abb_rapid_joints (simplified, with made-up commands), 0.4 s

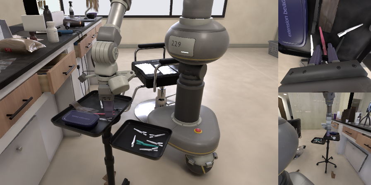R joints 14 86 30 60 -45 44 -110, 631 10 603, 0 0 -100, -72 -69 0, 23. Torso joints 72. Camera 1016 514 993, -66 -61 -44, -68 74 0
MoveAbsJ [14.0,86.0,29.7,60.2,-44.9,44.1,-109.7], v10, fine, tool0;
g_MoveTo 22.9;
Set_torso [71.5];

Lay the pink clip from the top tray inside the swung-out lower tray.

MoveAbsJ [14.0,86.2,29.7,60.0,-44.9,44.2,-109.9], v10, fine, tool0;
g_MoveTo 5.1;
